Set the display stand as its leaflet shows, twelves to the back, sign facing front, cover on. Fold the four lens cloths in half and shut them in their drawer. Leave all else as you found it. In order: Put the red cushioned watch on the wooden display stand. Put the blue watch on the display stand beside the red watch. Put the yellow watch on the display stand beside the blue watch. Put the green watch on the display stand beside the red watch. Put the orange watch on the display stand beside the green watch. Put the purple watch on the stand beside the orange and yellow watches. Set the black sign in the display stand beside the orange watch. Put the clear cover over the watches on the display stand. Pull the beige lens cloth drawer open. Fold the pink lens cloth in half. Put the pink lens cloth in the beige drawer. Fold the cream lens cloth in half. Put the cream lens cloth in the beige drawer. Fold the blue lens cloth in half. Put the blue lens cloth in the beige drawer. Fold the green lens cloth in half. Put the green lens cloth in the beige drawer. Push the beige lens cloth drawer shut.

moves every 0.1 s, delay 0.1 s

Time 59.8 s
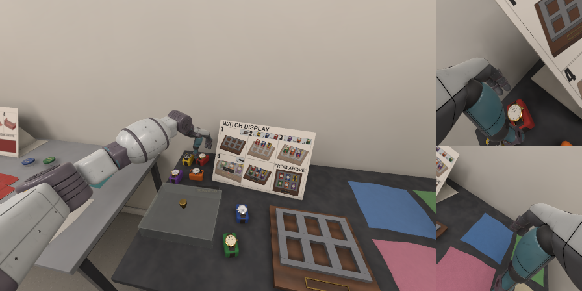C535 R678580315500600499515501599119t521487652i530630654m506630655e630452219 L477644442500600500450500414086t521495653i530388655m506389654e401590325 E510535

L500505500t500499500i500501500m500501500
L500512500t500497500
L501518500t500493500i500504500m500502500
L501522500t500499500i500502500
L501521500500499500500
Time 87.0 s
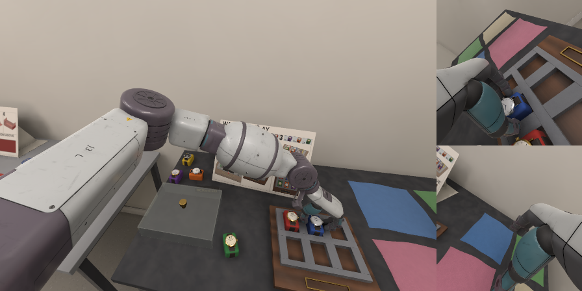C535 R678579315500600499515501599119t521487652i530630654m506630655e629451219 L589647346502600509403500523052t521478654i530406655m506406655e460549345 E510535

L499475501e496485500
L495477501499497500500i500499500m500499500e493483501
L489482503499493500500e488477500
L480487505499489500500t500501500m500499500
L473489508499485499500
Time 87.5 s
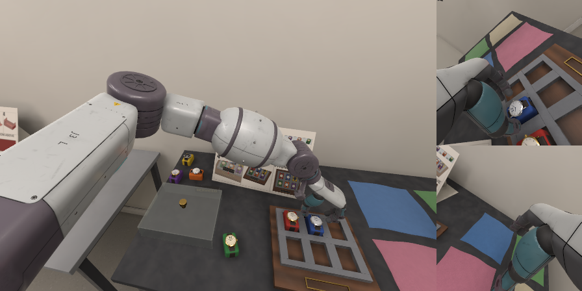C535 R678580315500600499515501599119t521487652i530630654m506630655e629452219 L586636347501600508401500517053t521479654i530406655m506405655e457540345 E510535

L467495508498482500500i500499500m500499500
L466495509498480500500
L467494509498480499500t500502500i500498500m500498500e469484497
L466495509499480499500e465496498
L467494509499481500500
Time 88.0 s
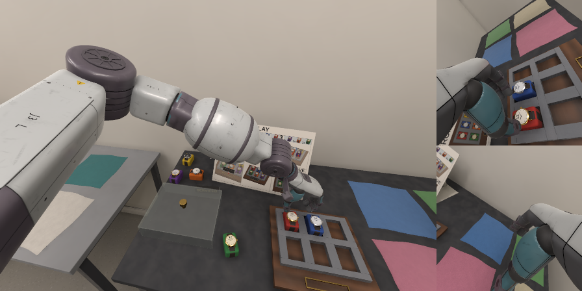C535 R678580315500600499515501599119t521487652i530630654m506630655e630452219 L569632351501600506401502483056t521480654i530404655m506404655e443528344 E510535

L466495509498481500500i500499500
L467492510498481500500t500501500i500499500m500499500
L466495509498480500500i500499500e467507494
L467494509499480500500t500502500i500498500m500498500e470504494
L467495510499481500500e471504493
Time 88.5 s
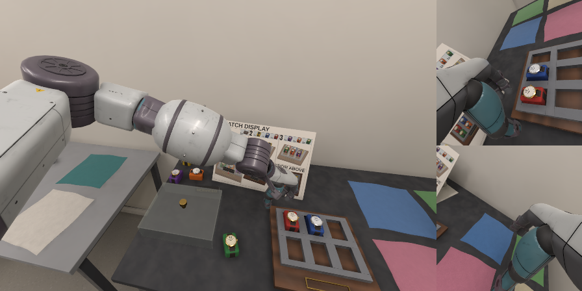C535 R678579315500600499515501599119t521487652i530630654m506630655e630452219 L552629355500600503413502450059t521481654i530403655m506402655e423532341 E510535

L467497509499481501500e473506493
L467493510499481500500e474502492
L467495509498480500500t500501500i500499500m500499500e475502492
L466496509498480500500e477502492
L467493513499481500500e478499491
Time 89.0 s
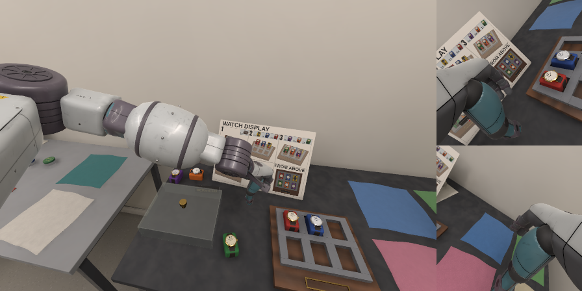C535 R678580315500600499515501599119t521487652i530630654m506630655e630452219 L534626359501600501436501423062t521483654i530401654m506401655e408534337 E510535

L466499516500481500500e479503492
L466499521500481500500e478504491
L465500523500481499500e478504490
L472499519500485499500e484502492
L486502509500492500500
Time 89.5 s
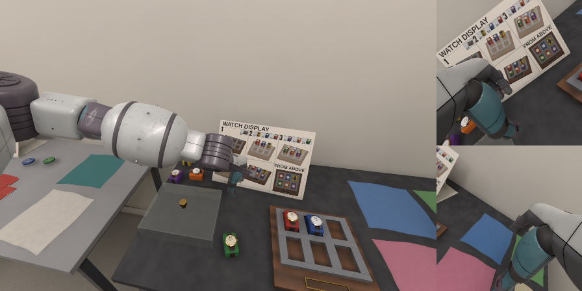C535 R679579315500600499515501599119t521487652i530630654m506630655e630452219 L516625368503600500466501406063t521483654i530401654m505400655e396536331 E510535

hold
hold
L501500500
hold
L497500501500499500500
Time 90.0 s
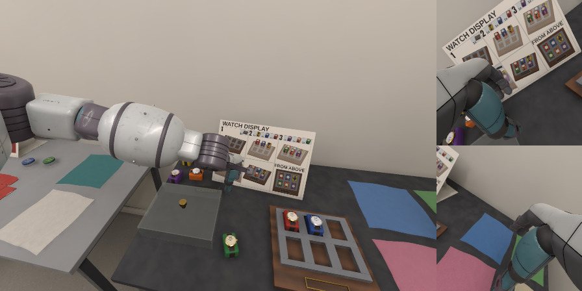C535 R678580315500600499515501599119t521487652i530630654m506630655e629451219 L514625369503600501470501405063t521483654i530401654m506400655e394536330 E510535

L485500509500492499500
L472500518500485499500e487502493
L465500523500481499500e483502491
L465500524500481498500e484503491
L465500524501481498500e485503491
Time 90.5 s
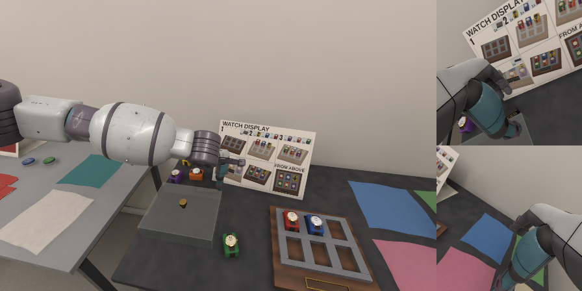C535 R678579315500600499515501599119t521487652i530630654m506630655e630452219 L502625376504600501491502400063t521483654i530401654m506400655e389537328 E510535

L464501524501480499500e486503492
L465500524500480499500e488502493
L465501523500481499500e490503494
L465500523500481499500e491503494
L465499523501480499500e492502495
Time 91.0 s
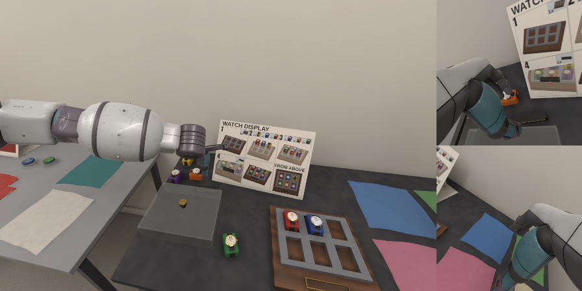C535 R678579315500600499515501599119t521487652i530630654m506630655e629451219 L483625388507600504525502403063t521483654i530401654m506400655e382539323 E510535

L465500523501480499500e494502496
L466502523500481499500e495503497
L466499524500481499500e496501497
L465501524500481499500e497502498
L467501525501481499500e500503500
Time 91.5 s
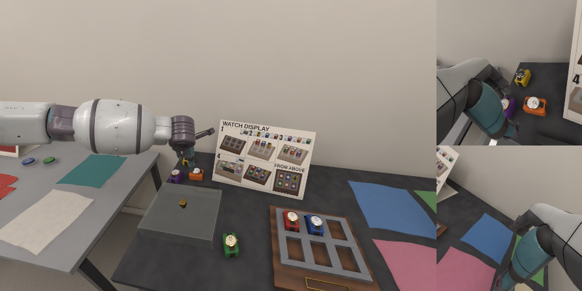C535 R678579315500600499515501599119t521487652i530630654m506630655e629451219 L465625399508599507557501418063t521483654i530401654m506400655e379540320 E510535

L471502526500480499500e505504504
L484505532500480500500e518504513
L495510538500481501500e531507521
L504512543501481501500e542509526
L507513545501481501500e546511526
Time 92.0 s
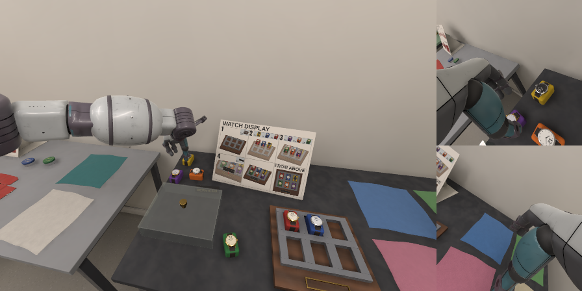C535 R678579315500600499515501599119t521487652i530630654m506630655e630451219 L454627416507599509582499443063t521483654i530401654m506400655e384542325 E510535

L508513545501480501500e550513525
L506514543501481501500e551515523
L506514539501483501500e550516520
L505517533501486501500e546517516
L504521521501491501500e533517509
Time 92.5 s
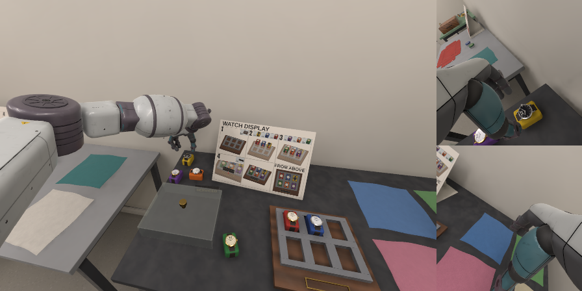C535 R678579315500600499515501599119t521487652i530630654m506630655e629451219 L456634437504599511596499473063t521483654i530401654m506400655e408549337 E510535

L503522509501496500500e518514504
L501519501
L500511500
L500504500
hold
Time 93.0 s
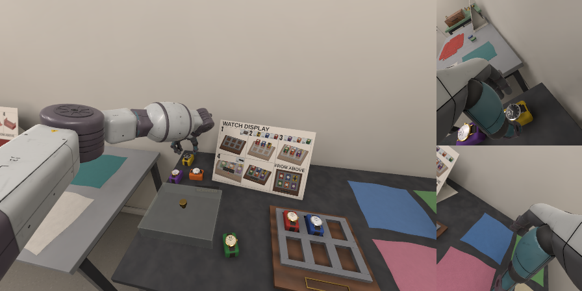C535 R678579315500600499515501599119t521487652i530630654m506630655e630451219 L456643441503599512598500479063t521483654i530401654m506400655e418556340 E510535

hold
hold
L500502501
L500505500
L499511500
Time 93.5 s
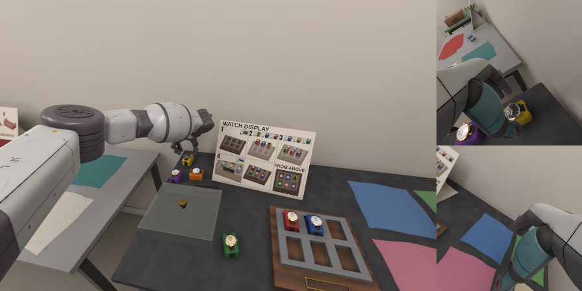C535 R678580315500600499515501599119t521487652i530630654m506630655e630452219 L456644442503599512598500479063t521483654i530401654m506400655e418556340 E510535

L499516501
L499520501
L500519501
L499514501
L499507500
